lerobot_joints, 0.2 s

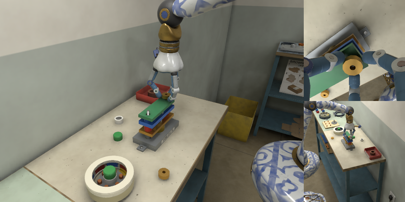R joints -25 24 -24 92 10 66 154, 529 53 123, 1 -1 -100, -91 -41 0, 31, tips 0 -25 145, 20 11 145, -20 12 146. Torso joints 466. Base. Camera 252 610 431, 46 -75 -47, -86 -52 0
{"j1.pos": -24.9, "j2.pos": 23.6, "j3.pos": -23.9, "j4.pos": 92.2, "j5.pos": 9.7, "j6.pos": 65.8, "j7.pos": 154.5, "grip.pos": 22, "thumb_x.pos": 0.0, "thumb_y.pos": -24.9, "thumb_z.pos": 145.1, "index_x.pos": 20.1, "index_y.pos": 10.5, "index_z.pos": 145.4, "middle_x.pos": -20.3, "middle_y.pos": 11.9, "middle_z.pos": 145.5, "t1.pos": 465.6, "forward.pos": 0.0, "left.pos": 0.0, "turn_left.pos": 0.0}

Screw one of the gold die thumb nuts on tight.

{"j1.pos": -22.9, "j2.pos": 23.3, "j3.pos": -21.1, "j4.pos": 91.8, "j5.pos": 8.1, "j6.pos": 66.2, "j7.pos": 140.8, "grip.pos": 25, "thumb_x.pos": 0.0, "thumb_y.pos": -25.9, "thumb_z.pos": 146.1, "index_x.pos": 23.1, "index_y.pos": 12.6, "index_z.pos": 146.4, "middle_x.pos": -22.3, "middle_y.pos": 12.9, "middle_z.pos": 146.5, "t1.pos": 465.6, "forward.pos": 0.0, "left.pos": -0.1, "turn_left.pos": 0.0}
